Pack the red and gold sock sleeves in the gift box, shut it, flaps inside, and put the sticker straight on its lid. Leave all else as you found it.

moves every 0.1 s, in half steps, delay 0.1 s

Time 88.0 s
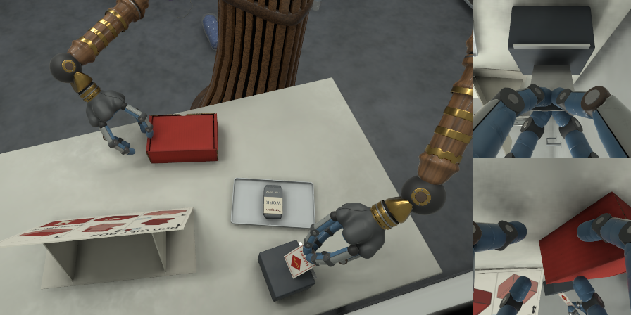C561 R423733399556575465581441504085t500447678i552500679m500552679r447500679e438663511 L547709303432569476570551449003t500511679i511499679m500488679r489499679e620592396

L474416524506492485500e510390478
Rm500496500 L455420543503482493500e512392488
R503506503m500495500 L440438561503478497500e495396482
Rm500494500e502502501 L431456572503476499500e471402472
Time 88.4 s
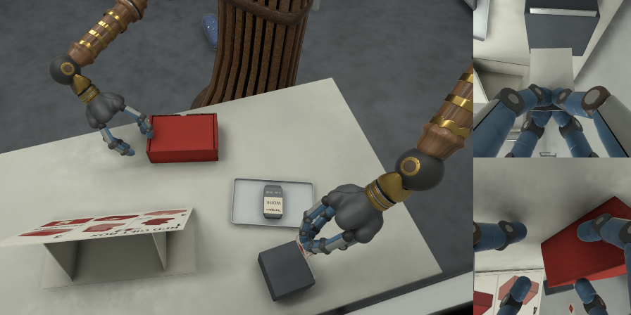C561 R422734399557574465580440504089t500447678i552500679m500556679r447500679e437662510 L542693307442577474579545458003t500511679i510500679m500488678r489500679e623567392

Rm501493500 L424470578502474501500
L423480580503472499500
Rm501492499 L423488580504472500500e422444454
Rm501491499e504500500 L423494580503472499500e429474462
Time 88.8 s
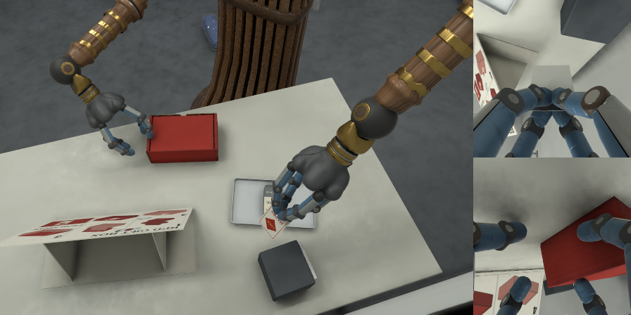C561 R422734399557574465580440504089t500447678i552500679m499556679r447500679e437662510 L528686321448578465585545473003t500511679i510500679m500488678r489500679e613546384

L425502580503470497500e448506470
Rm501490499 L426508583503470497500e466544478
L425512580503470499500e480578485
Rm501489499 L425518580503470497500e486612492
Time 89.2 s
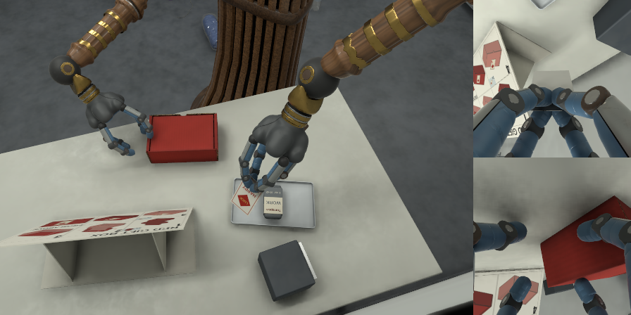C561 R422734399558574465580440504088t500447678i552500679m500555679r447500679e437662510 L510686340459580455590544497003t500511679i510500679m500488678r489500679e602547378

L425522580502468496500e464616486
Rm501489499 L423526580501468498500e435606480
Rm502489498 L422526577501470498500e417600481
Rm502488498 L422526577501470498500e407602487
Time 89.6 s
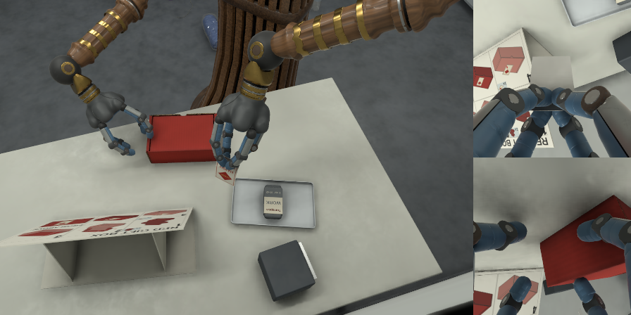C561 R422734399558574465580440504087t500447678i552500679m500554679r447500679e437662510 L495691357472581449588543519003t500511679i510500679m500488678r489500679e594570375

L424524578501470498500e399602495
Rm501487498 L424522578501470498500e394600503
L422522577501470498500e390598512
Rm501486498 L421522579501470498500e387594522
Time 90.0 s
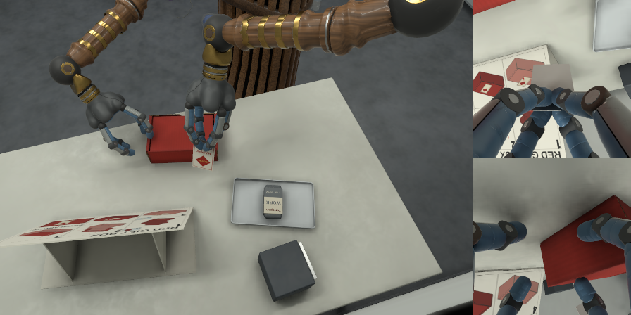C561 R422734399558574465580440504088t500447678i552500679m500555679r447500679e437662510 L479696374485583446582541539003t500511679i510500679m500488678r489500679e573592374

L424522578501472498500e390586530
Rm502485497 L427520575501476498500i490500494m500509495r510500494e395572534
L439516563501480498500t500494497i491500495m500507496r508500495e405546528
L454514550500486500500e424530523
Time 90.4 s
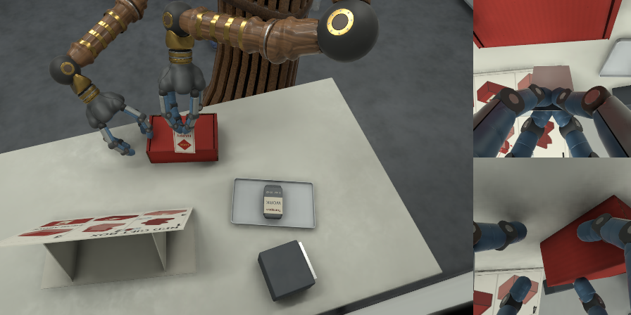C561 R422734399558574465580440504088t500447678i552500679m500555679r447500679e437662510 L463701391498584445573539557003t500511679i511500679m500488678r489500679e550610380

Rm502484497 L466510537499492502500t500494496i490500494m500509495r510501495e450522519
L478506525500496500500t500494497i491501495m500508496r509501496
Rm502483496 L488502512t500497499i495501498m500503499r503501499
Lt500494497i491500495m500507496r507500495
